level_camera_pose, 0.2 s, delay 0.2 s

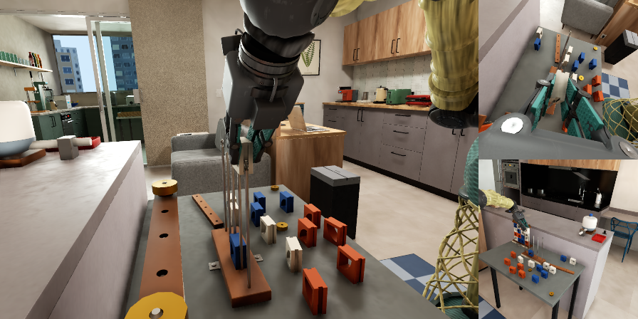R 5 78 408, -17 73 67, 97 0 24, 22. Base. Camera 350, -1 24 97, 100 3 0
R501519352483573567597500524022 B500500500

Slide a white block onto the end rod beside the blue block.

R501533352483574565597500524013
